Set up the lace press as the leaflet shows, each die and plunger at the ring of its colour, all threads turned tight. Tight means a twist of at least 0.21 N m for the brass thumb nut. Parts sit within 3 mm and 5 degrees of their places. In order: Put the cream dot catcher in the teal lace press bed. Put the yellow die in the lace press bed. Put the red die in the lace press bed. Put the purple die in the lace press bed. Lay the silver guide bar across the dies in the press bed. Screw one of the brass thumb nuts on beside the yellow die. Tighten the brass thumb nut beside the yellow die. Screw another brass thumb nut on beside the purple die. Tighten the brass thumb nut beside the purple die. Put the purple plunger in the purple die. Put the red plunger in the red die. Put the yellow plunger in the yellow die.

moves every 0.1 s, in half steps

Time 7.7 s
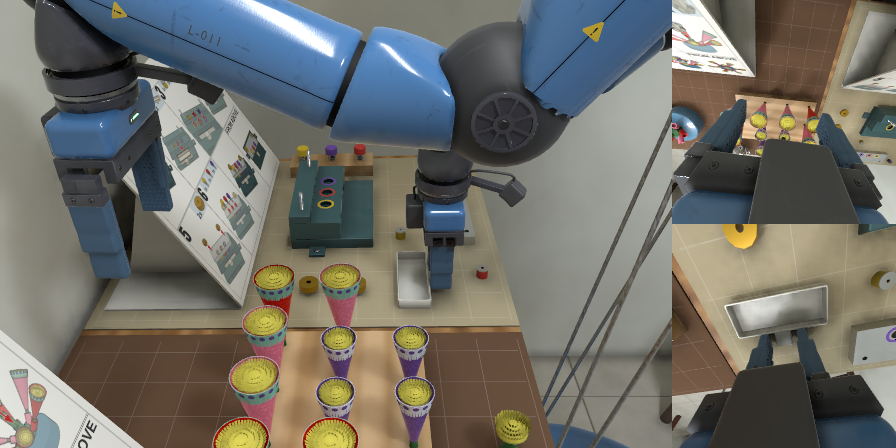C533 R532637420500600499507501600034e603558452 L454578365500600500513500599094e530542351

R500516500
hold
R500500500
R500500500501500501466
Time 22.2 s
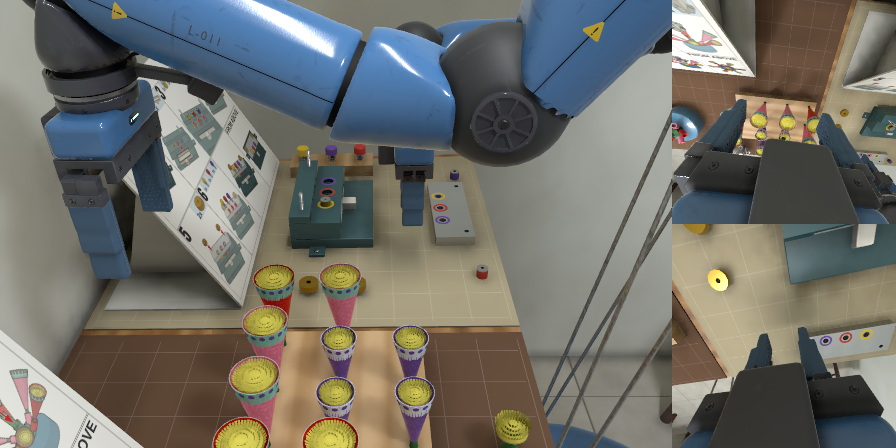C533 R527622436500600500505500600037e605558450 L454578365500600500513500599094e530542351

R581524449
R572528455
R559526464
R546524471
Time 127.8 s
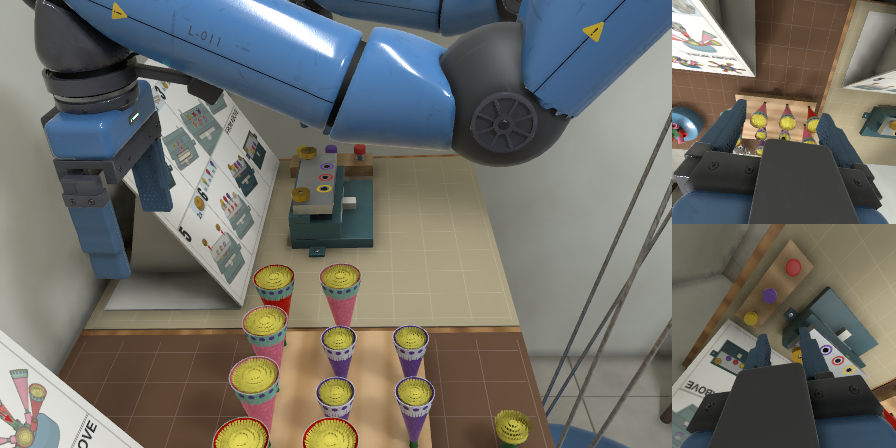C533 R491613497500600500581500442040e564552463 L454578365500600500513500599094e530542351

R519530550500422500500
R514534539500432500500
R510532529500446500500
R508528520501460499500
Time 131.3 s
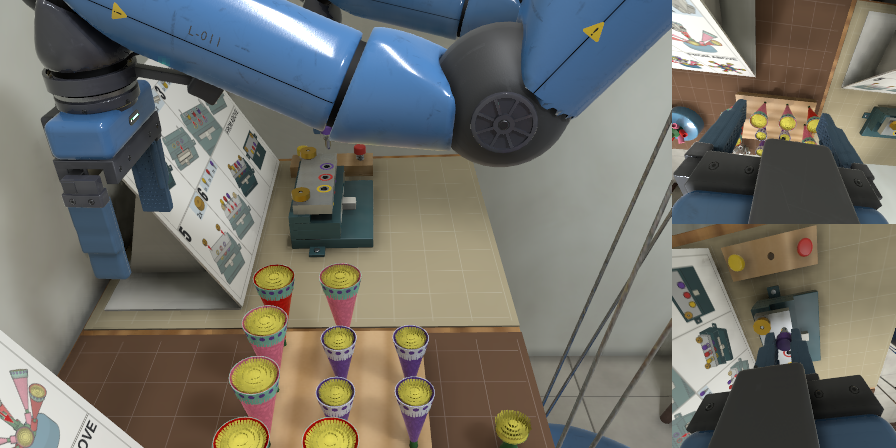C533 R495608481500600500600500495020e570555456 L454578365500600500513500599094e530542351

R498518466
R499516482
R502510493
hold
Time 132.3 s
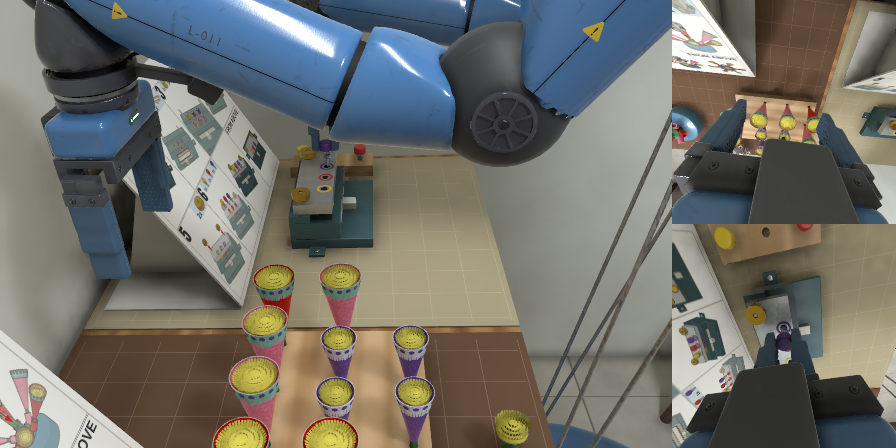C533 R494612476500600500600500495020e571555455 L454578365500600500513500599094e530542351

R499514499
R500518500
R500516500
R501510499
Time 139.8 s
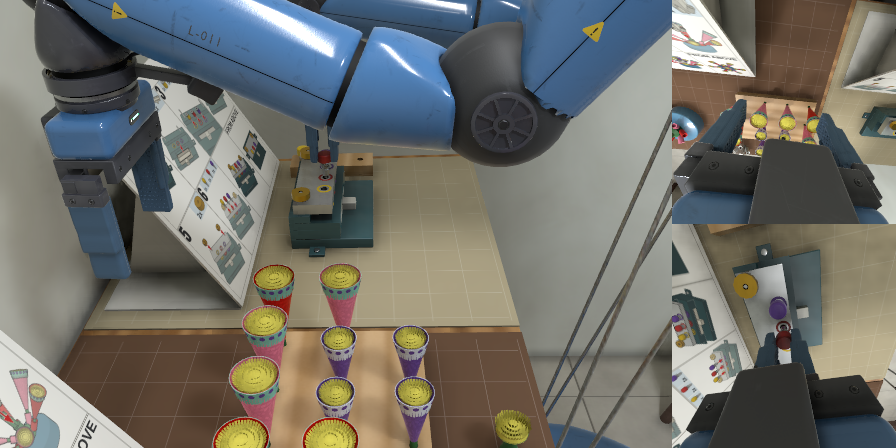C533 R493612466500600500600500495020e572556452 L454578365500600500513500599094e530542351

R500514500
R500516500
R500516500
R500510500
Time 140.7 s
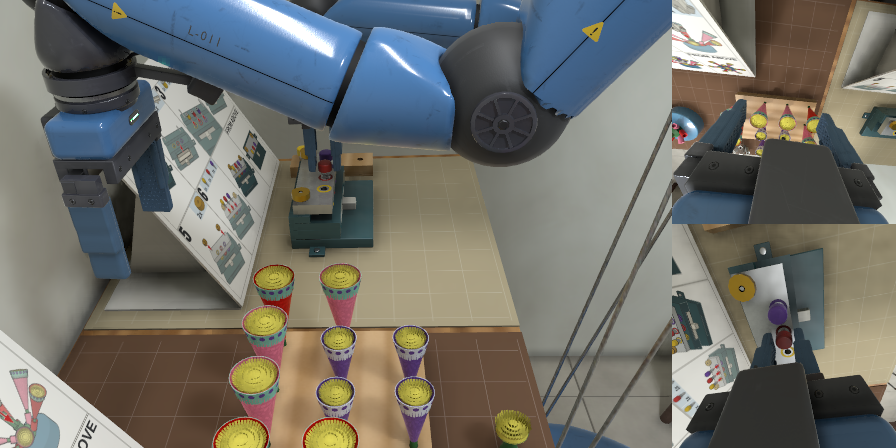C533 R493616466500600500600500495033e572556452 L454578365500600500513500599094e530542351

R500500500
R500498500
R500490503
R500482506
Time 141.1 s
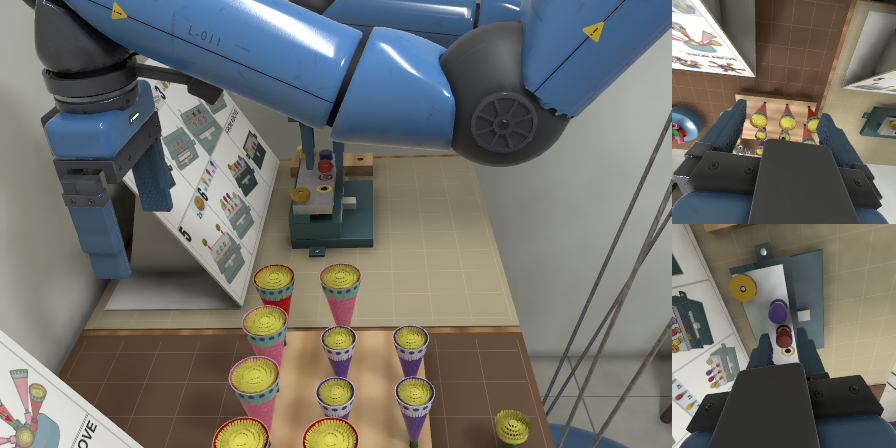C533 R493615467500600500600500495034e572556452 L454578365500600500513500599094e530542351

R495476515
R492474527500500500503
R487474542
R484480556500500500505
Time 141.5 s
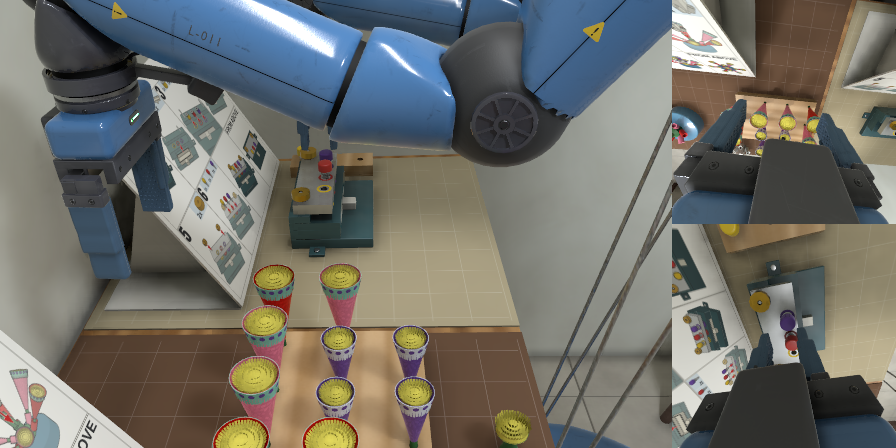C533 R491609474500600500600500495034e569555454 L454578365500600500513500599094e530542351

R480494570
R479506580
R476518583
R477530581
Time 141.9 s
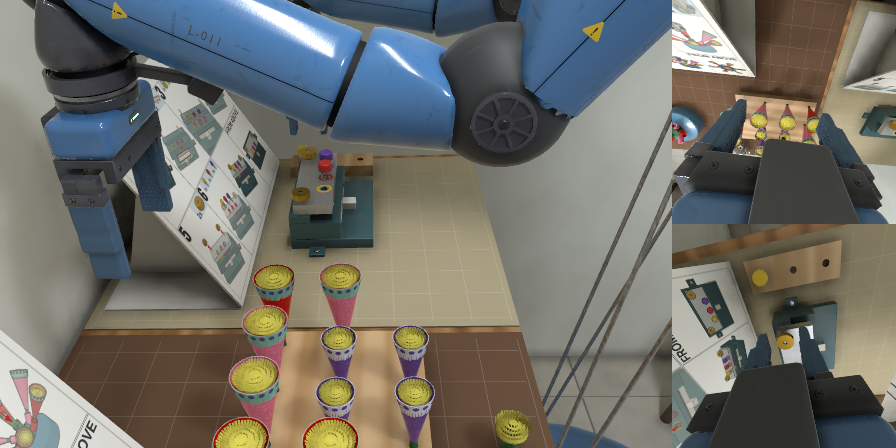C533 R486612492500600499600500495039e562551461 L454578365500600500513500599094e530542351

R480536573
R482538563
R485536549
R490530536
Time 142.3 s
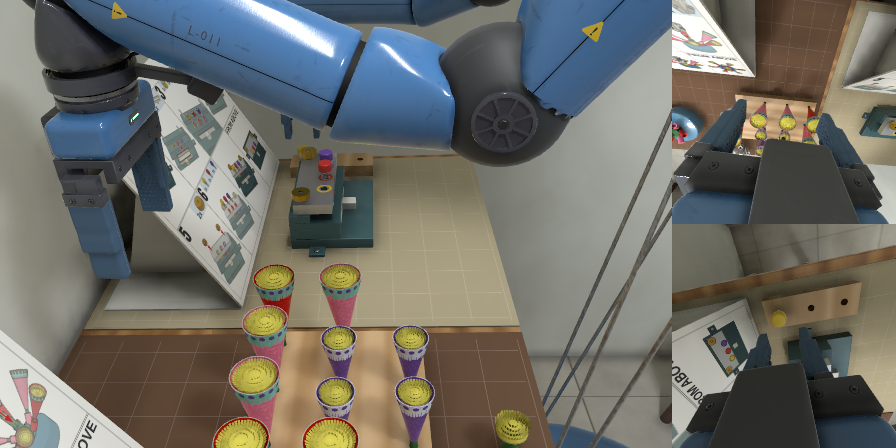C533 R483620505500600499600500495039e553546469 L454578365500600500513500599094e530542351

R495522524
R497516514
R498508504
hold
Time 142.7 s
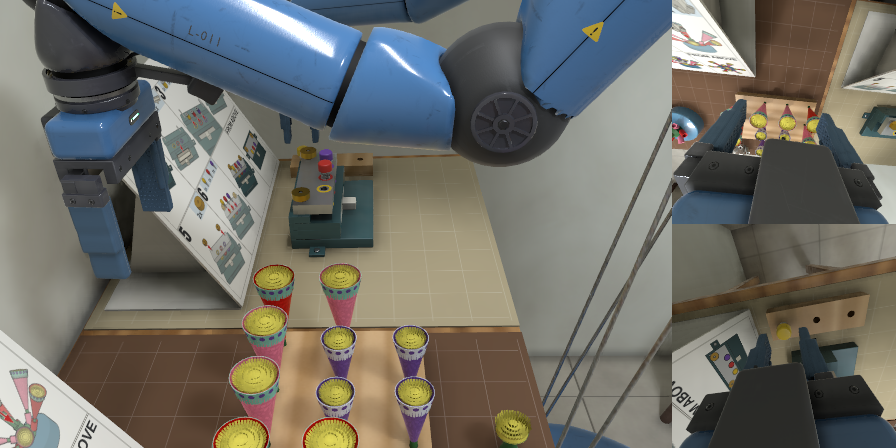C533 R482623507500600500600500495039e550543472 L454578365500600500513500599094e530542351

hold
hold
R500512500500500500497
R500526500500500500493
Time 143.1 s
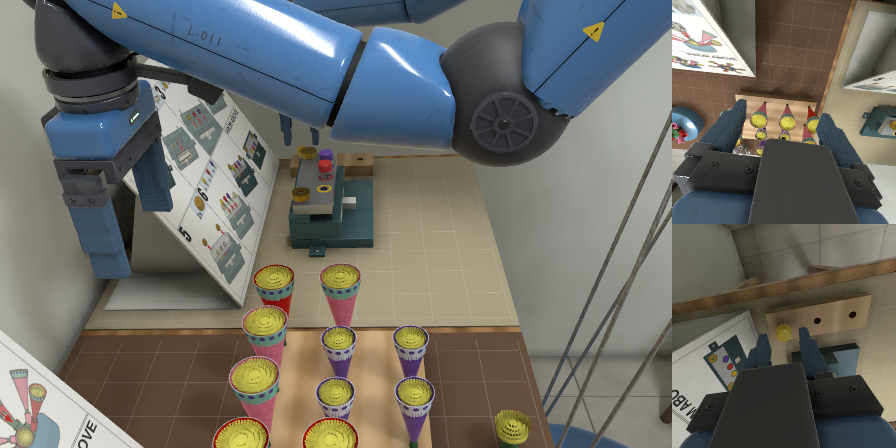C533 R482625507500600500600500495039e550543472 L454578365500600500513500599094e530542351

R499528501
R500524500
R500514500
hold
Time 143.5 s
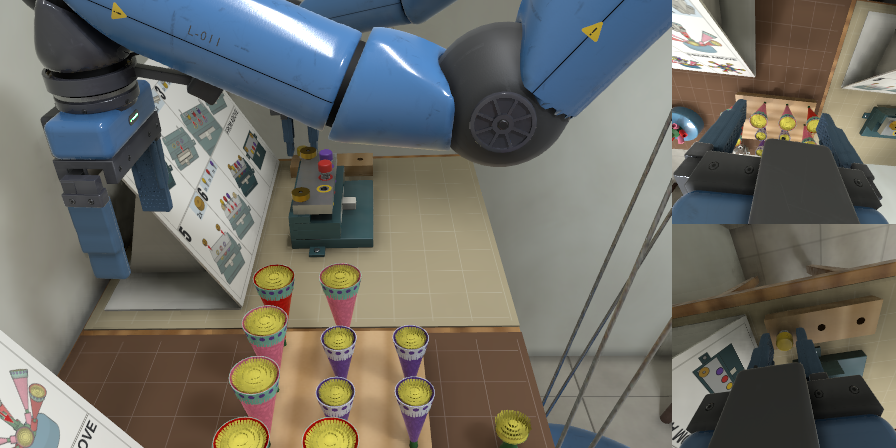C533 R482630507500600500600500495032e548541473 L454578365500600500513500599094e530542351

hold
R501500499500500500468
hold
hold
hold
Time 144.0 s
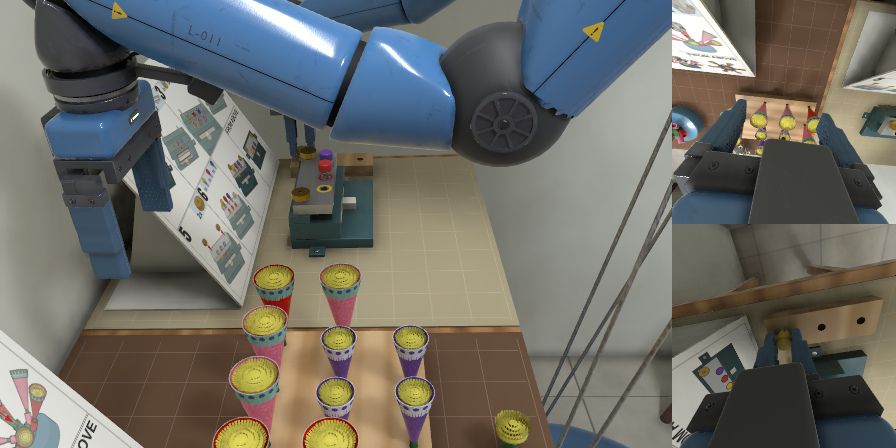C533 R482630507500600500600500495020e548541473 L454578365500600500513500599094e530542351

hold
hold
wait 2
R500492500
R501482499
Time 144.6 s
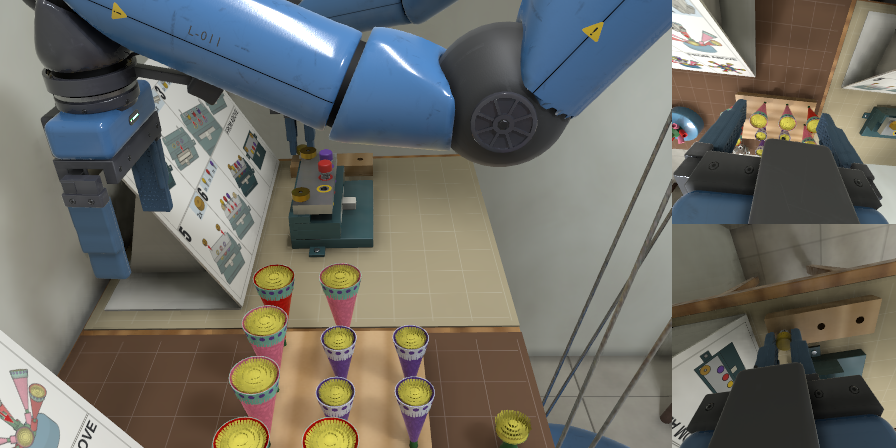C533 R482628507500600500600500495020e548542473 L454578365500600500513500599094e530542351

R500472497
R502462493
R506450483
R507442472
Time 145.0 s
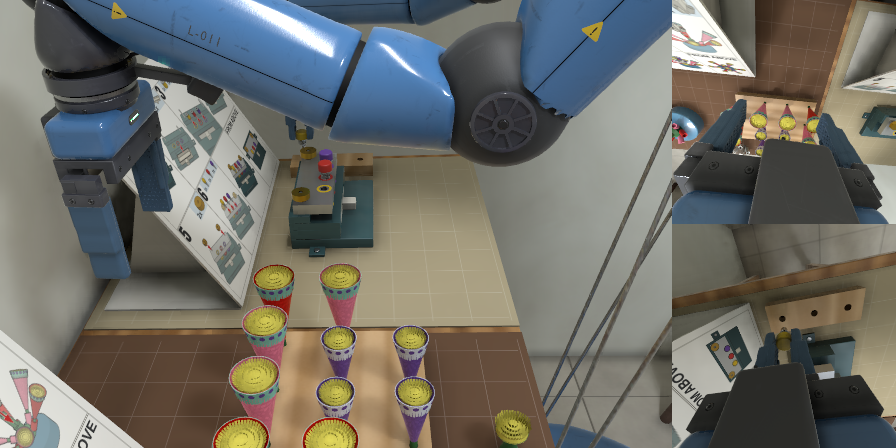C533 R483619505500600500600500495020e552545470 L454578365500600500513500599094e530542351

R510438458
R513436444
R518438428
R520444419
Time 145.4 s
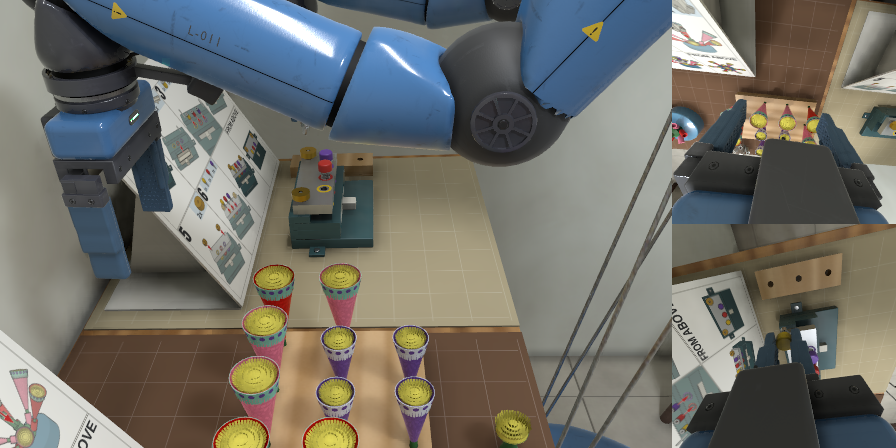C533 R486605491499600500600501495020e559550463 L454578365500600500513500599094e530542351

R520452410
R520462407
R522482409
R520500413
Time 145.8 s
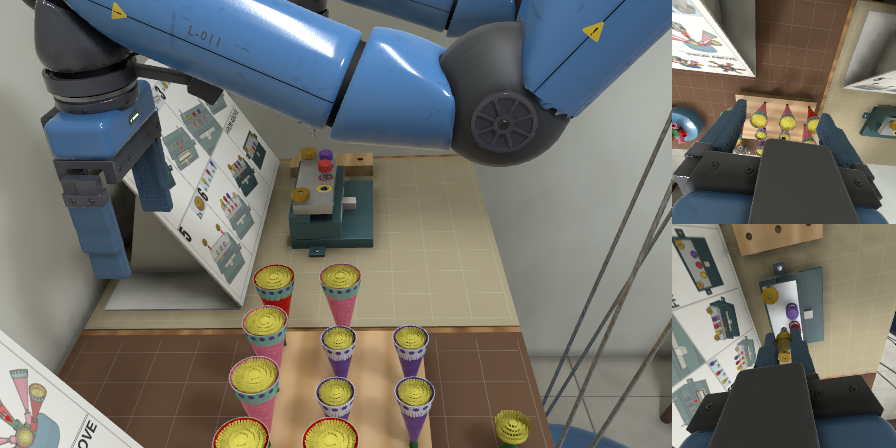C533 R490599471500600500600500495020e566554455 L454578365500600500513500599094e530542351

R517520424
R514536438500500500500
R510544455
R507544472
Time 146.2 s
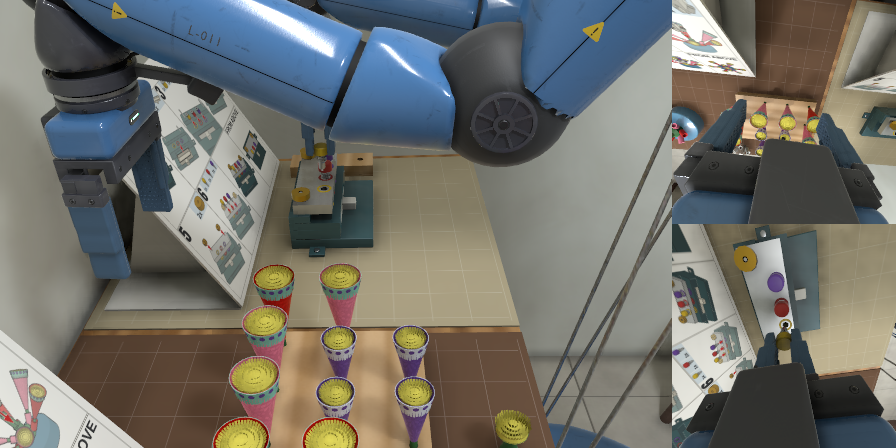C533 R493607459500600501600500495020e572555451 L454578365500600500513500599094e530542351

R503536486
R503526494
R501512499
hold
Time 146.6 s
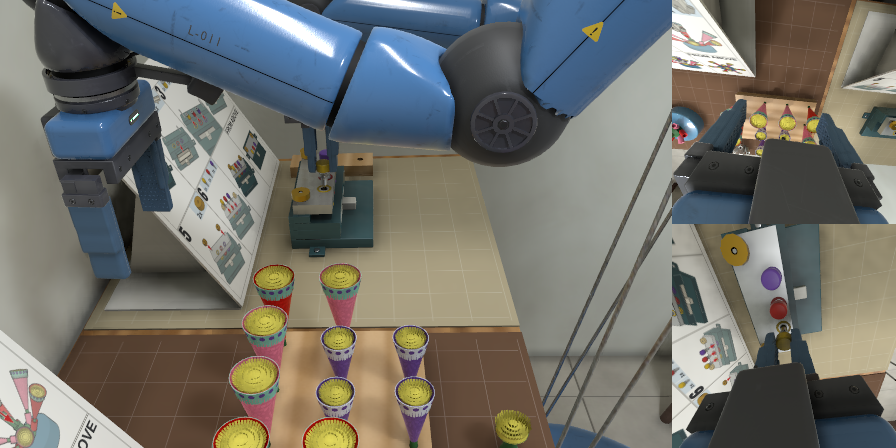C533 R493611458500600500600500495020e573556450 L454578365500600500513500599094e530542351

hold
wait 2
R500504500
R499508499
R499512499
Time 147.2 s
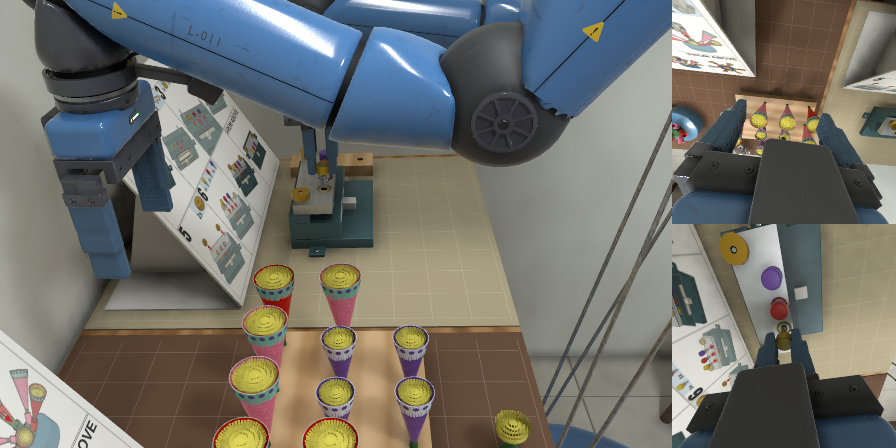C533 R493613457500600500600500495020e573556450 L454578365500600500513500599094e530542351

R500514500
R500516500
R500516500
hold
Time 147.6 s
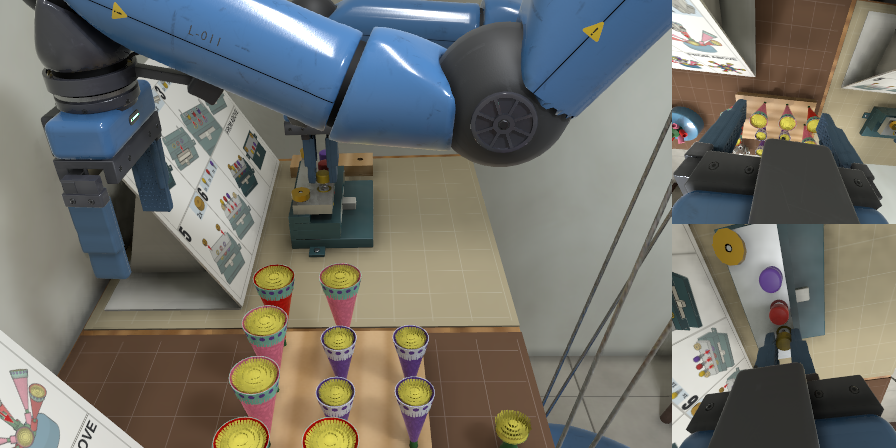C533 R493616457500600500600500495020e572556450 L454578365500600500513500599094e530542351

R500502500
hold
hold
R500500500500500500514
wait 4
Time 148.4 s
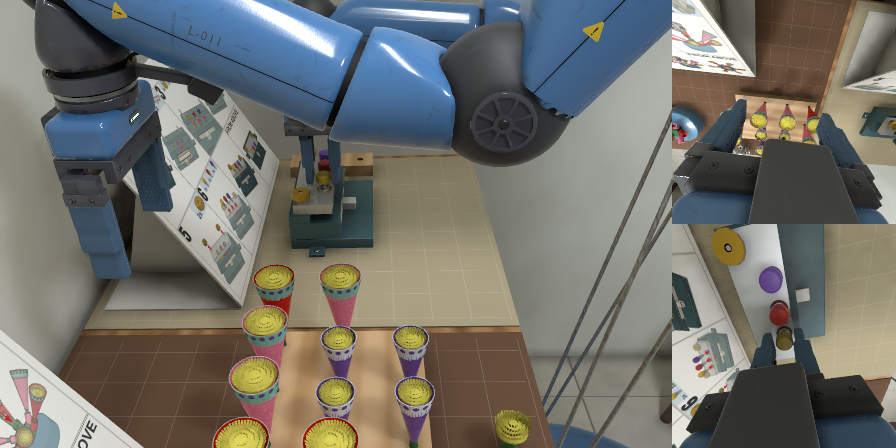C533 R493616457500600500600500495033e572556450 L454578365500600500513500599094e530542351

hold
R501496499
R501482499
R500468500500492500510
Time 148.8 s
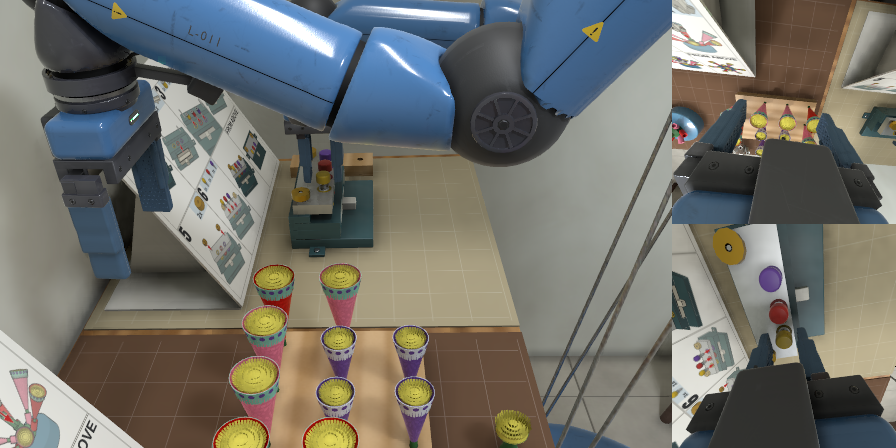C533 R493616457500600500600500495034e573556450 L454578365500600500513500599094e530542351

R501456501500462500500
R504448502500430500510
R516450499500416500500
R528458498500412500511
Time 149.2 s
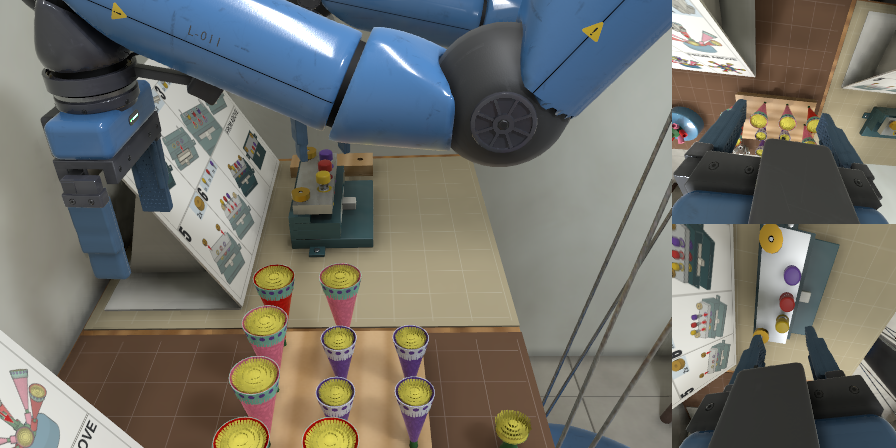C533 R494604457499600500592500539054e574556450 L454578365500600500513500599094e530542351

R540466499500412500500
R550472498500412497510
R554476496501412499500
R554478496500414500505
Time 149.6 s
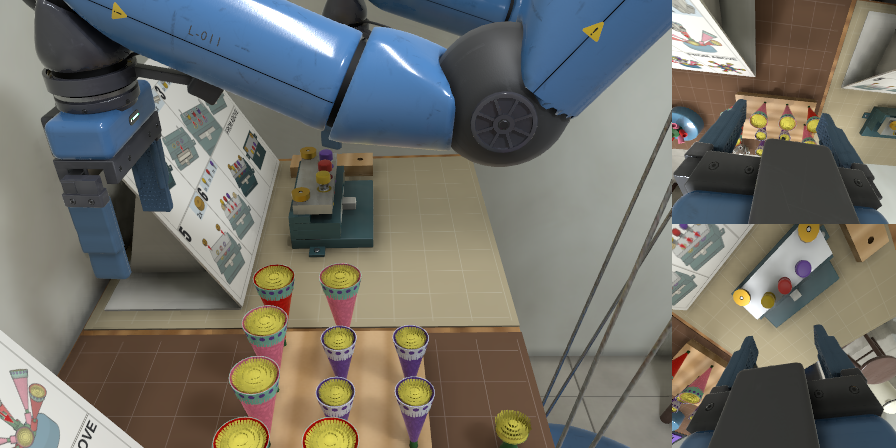C533 R504598457499600500547500588075e582558449 L454578365500600500513500599094e530542351

R544484497499430499500
R531490498501452499500
R516496499501476499500
hold
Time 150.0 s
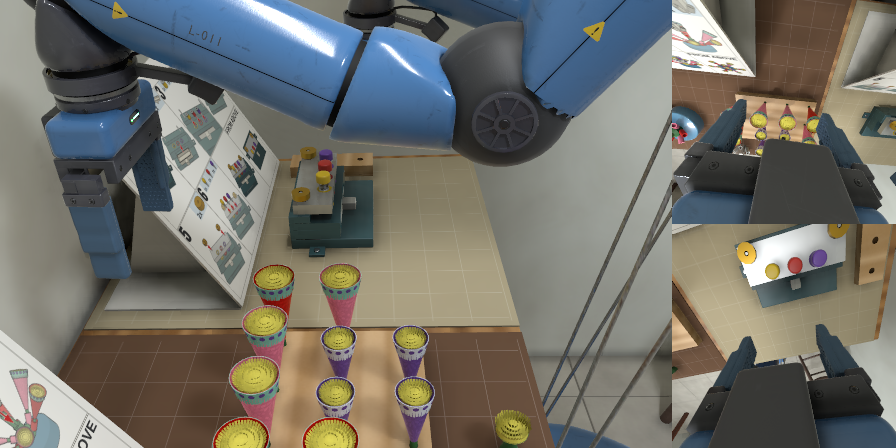C533 R512595456500600500510500600080e588558449 L454578365500600500513500599094e530542351

hold
hold
hold
hold
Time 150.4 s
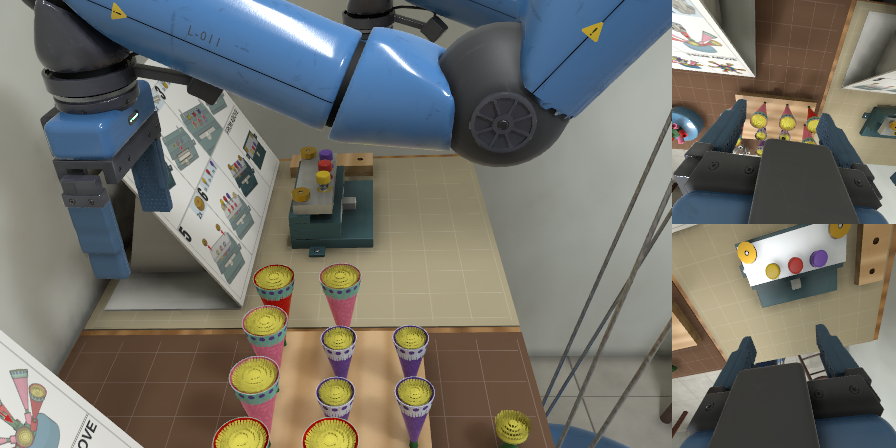C533 R511595456500600500510500600080e588558449 L454578365500600500513500599094e530542351

hold
hold
hold
hold
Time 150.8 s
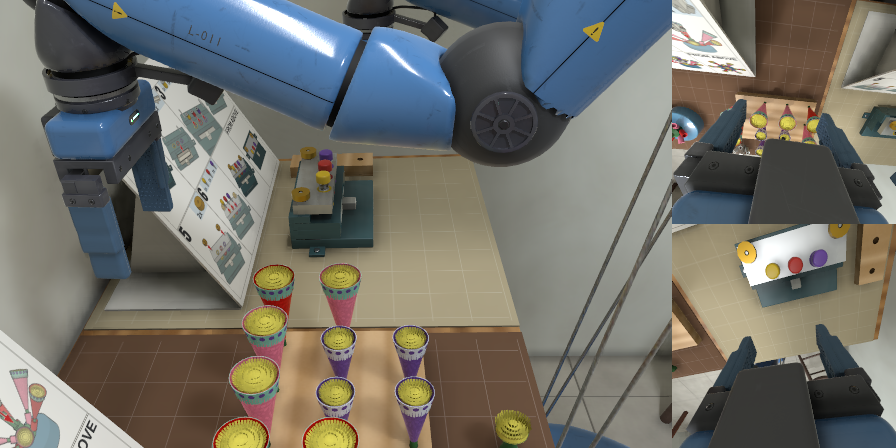C533 R512595456500600500510500599080e588558449 L454578365500600500513500599094e530542351

hold
hold
hold
hold
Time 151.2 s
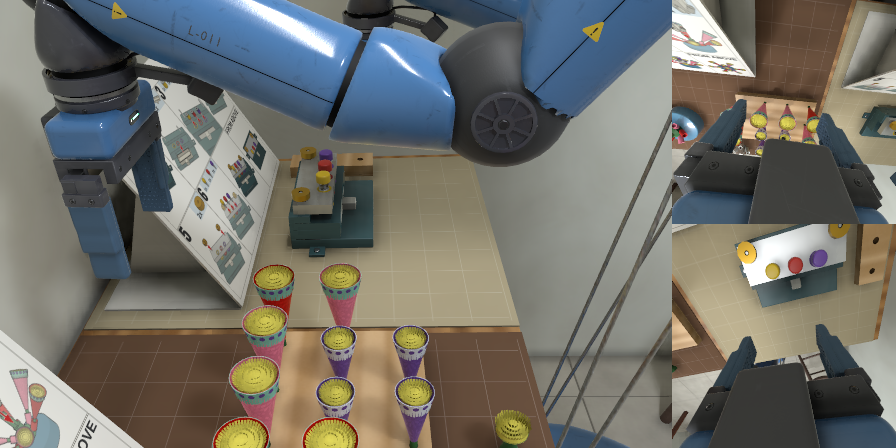C533 R512595456500600500510500599080e588558449 L454578365500600500513500599094e530542351

done
